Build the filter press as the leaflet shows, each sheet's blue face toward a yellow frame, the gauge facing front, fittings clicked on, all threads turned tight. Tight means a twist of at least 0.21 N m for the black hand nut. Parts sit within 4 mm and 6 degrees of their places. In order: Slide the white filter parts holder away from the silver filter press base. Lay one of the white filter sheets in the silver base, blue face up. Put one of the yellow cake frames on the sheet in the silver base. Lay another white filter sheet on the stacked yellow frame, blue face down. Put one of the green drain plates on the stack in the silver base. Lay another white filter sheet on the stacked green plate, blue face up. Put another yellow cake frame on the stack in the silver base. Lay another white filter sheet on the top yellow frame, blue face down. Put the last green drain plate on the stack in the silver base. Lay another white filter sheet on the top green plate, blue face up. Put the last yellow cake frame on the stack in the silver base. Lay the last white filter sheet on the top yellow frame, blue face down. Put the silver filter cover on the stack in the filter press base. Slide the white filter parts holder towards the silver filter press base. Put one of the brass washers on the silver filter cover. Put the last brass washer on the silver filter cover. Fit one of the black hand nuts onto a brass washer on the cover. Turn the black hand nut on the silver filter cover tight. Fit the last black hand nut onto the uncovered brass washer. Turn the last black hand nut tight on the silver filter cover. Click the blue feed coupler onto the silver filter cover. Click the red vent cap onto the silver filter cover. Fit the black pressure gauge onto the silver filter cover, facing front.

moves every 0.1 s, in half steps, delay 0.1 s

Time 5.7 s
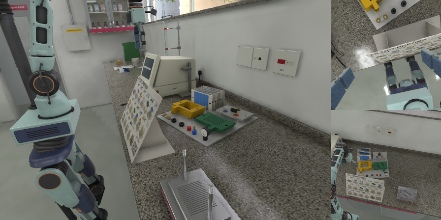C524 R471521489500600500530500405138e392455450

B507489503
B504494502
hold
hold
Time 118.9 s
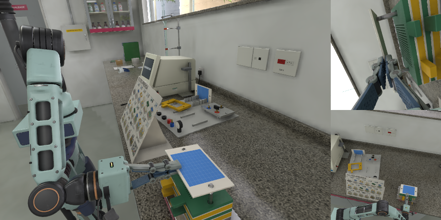C524 R500584343594511532489599497003e425505371

R500544500
R500534500500502502500
R500518500
hold
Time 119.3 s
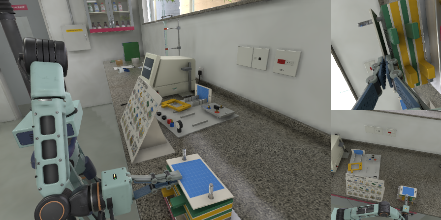C524 R500593342594512531488599496003e426511368

hold
R500498500500500502510
R496496499500500502507
R479492493
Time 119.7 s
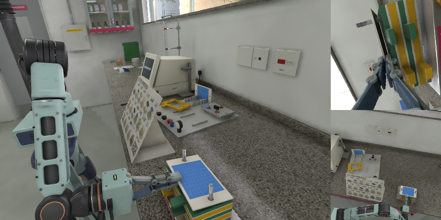C524 R500593342594513531488599496003e426511368

R463490491500498502500e492492499
R465466503495492509500
R482440528491482521500
R504422555488476529500
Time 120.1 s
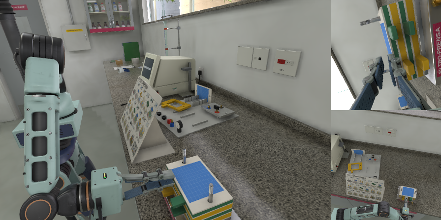C524 R493587342592519534483598493013e425502373

R523416576486472530500
R541424591488472527500
R553440597491476521500
R560450602491478517500
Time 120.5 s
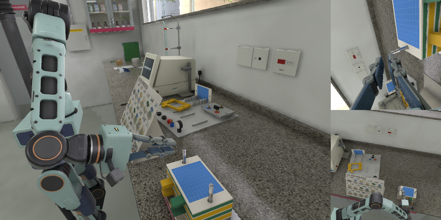C524 R499570359578540548466592479013e427483391

R560458604492480515500
R559464606492482515500
R557468607494486515540
R554472613494486515540e510474570
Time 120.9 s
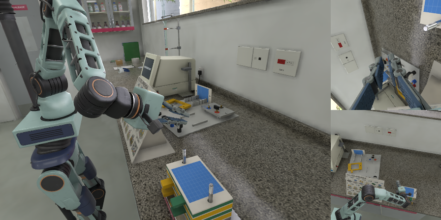C524 R511562379566551555460586469013e429477403

R550476616494488515540e510478568
R542482615494490515540e503482563
R535486620493490517540
R527494623493494519540
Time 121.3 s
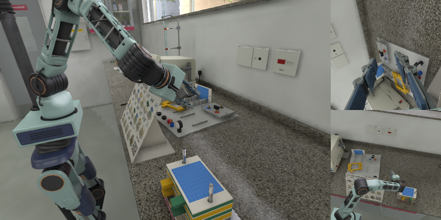C524 R523557408553562558452578460056e430471422

R518504624495496520540
R508512622495498520540
R502520624493500519527
R496526625491502519500
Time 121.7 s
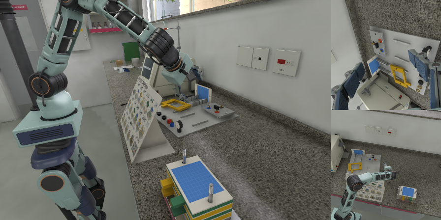C524 R526558432543571557443570456105e429469431

R490532624491504519500
R488538622491504517500
R487542617492504515500
R485544615490504515500e501508565
